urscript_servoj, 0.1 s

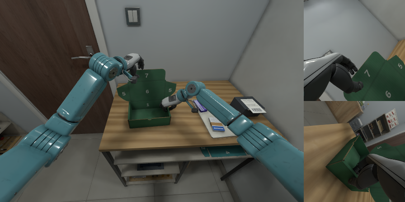R joints 63 22 -48 66 73 -63 -68, 629 -111 57, 32 -2 -95, 6 100 0, 4, tips 14 36 124, 21 54 126, 3 56 125. L joints 65 13 -37 91 22 -60 22, 682 38 279, 50 -22 -84, -77 34 -54, 35, tips 15 -22 124, 21 -72 125, 4 -72 125. Torso joints 268. Base. Head -2 42. Camera 167 -3 549, 74 -3 -67, -4 -100 0
servoj([1.0969, 0.3761, -0.8422, 1.1578, 1.2733, -1.1061, -1.1810]) # right
rq_move(245) # right
set_thumb([0.014, 0.036, 0.124]) # right
set_index([0.021, 0.054, 0.126]) # right
set_middle([0.003, 0.056, 0.125]) # right
servoj([1.1317, 0.2235, -0.6532, 1.5852, 0.3924, -1.0520, 0.3808]) # left
rq_move(163) # left
set_thumb([0.015, -0.022, 0.124]) # left
set_index([0.021, -0.072, 0.125]) # left
set_middle([0.004, -0.072, 0.125]) # left
set_torso([0.268])
set_base([0.000, 0.000, 0.0000])
set_head([-0.0393, 0.7371])

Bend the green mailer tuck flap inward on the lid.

servoj([1.0968, 0.3765, -0.8429, 1.1597, 1.2709, -1.1051, -1.1781]) # right
rq_move(255) # right
set_thumb([0.022, 0.073, 0.104]) # right
set_index([0.019, 0.028, 0.112]) # right
set_middle([0.005, 0.045, 0.119]) # right
servoj([1.1152, 0.2110, -0.6592, 1.5765, 0.3506, -1.0432, 0.4008]) # left
rq_move(159) # left
set_thumb([0.015, -0.021, 0.124]) # left
set_base([0.000, 0.000, -0.0002])
